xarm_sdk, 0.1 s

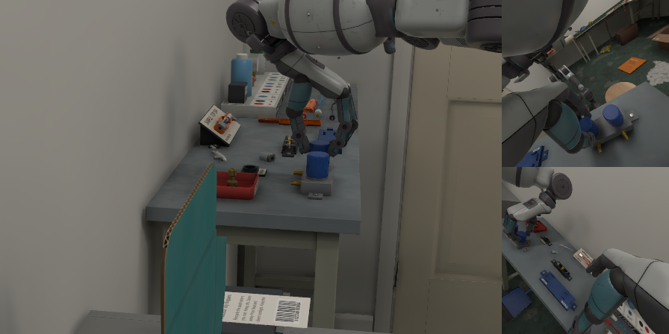R 594 -279 200, 0 0 -100, 100 0 0, 119, tips 21 -14 152, 30 130 154, 6 130 155. L 752 32 68, -1 0 -100, 97 -23 -1, 28, tips 22 -33 153, 34 -82 155, 8 -81 154. Base. Camera 1140 1418 418, -18 -95 -27, -98 18 3
right.set_servo_cartesian([593.6, -278.6, 200.5, -180.0, 0.0, 90.0])
right.set_gripper_position(850)
right.move_thumb(21.3, -13.6, 151.9)
right.move_index(30.0, 129.6, 153.6)
right.move_middle(5.7, 130.3, 154.5)
left.set_servo_cartesian([751.9, 31.6, 67.9, -179.4, 0.4, 76.8])
left.set_gripper_position(197)
left.move_thumb(22.4, -33.3, 153.1)
left.move_index(34.3, -81.7, 154.5)
left.move_middle(8.4, -80.8, 154.0)
base.move(0.0, 0.0, 0.0)

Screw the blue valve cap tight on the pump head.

right.set_servo_cartesian([593.1, -278.6, 200.8, -180.0, 0.0, 90.0])
right.move_thumb(21.2, -13.5, 151.9)
right.move_index(30.0, 129.5, 153.6)
left.set_servo_cartesian([751.5, 32.5, 68.7, -179.6, 0.0, 76.9])
left.set_gripper_position(186)
left.move_thumb(22.9, -32.8, 153.2)
left.move_index(34.8, -82.3, 154.5)
left.move_middle(9.4, -80.8, 154.0)
